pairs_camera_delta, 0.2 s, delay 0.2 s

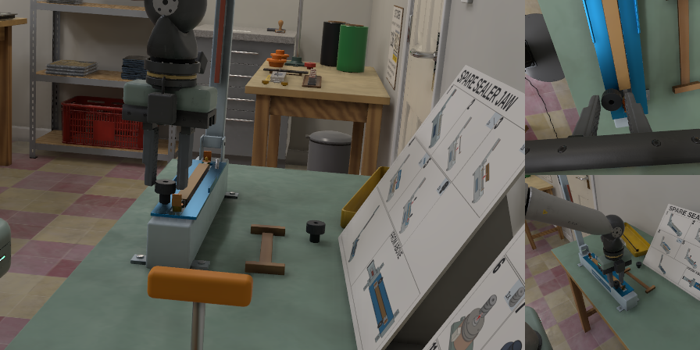R -124 3 1060, -8 97 23, 98 12 -16, 31. Base. Camera 360, 7 -97 -23

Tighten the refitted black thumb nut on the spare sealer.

position x=+0 y=+0 z=+0 rotation rx=+2.1 ry=-27.8 rz=-6.8 grip=-31 | base forward=+0 left=+0 turn_left=+0.0
